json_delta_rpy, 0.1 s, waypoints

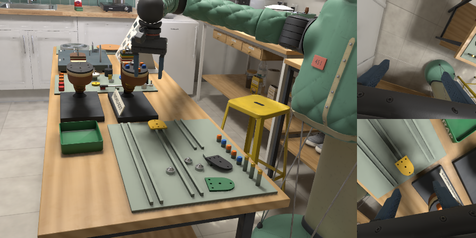R 709 -248 992, 0 0 -100, 87 -50 1, 68. L 564 563 1156, 0 0 -100, 0 -100 0, 110. Base. Camera 1142 788 1306, -44 -81 -39, -89 45 7

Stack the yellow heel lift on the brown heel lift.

{"right": {"position": {"x": -21.8, "y": 42.6, "z": -92.3}, "rotation": {"roll": 0.4, "pitch": 0.2, "yaw": 17.5}}, "left": {"position": {"x": 0.2, "y": -0.5, "z": 0.1}, "rotation": {"roll": 0.1, "pitch": -0.1, "yaw": 0.0}}, "base": {"forward": -0.1, "left": 0.2, "turn_left": 0.0}}
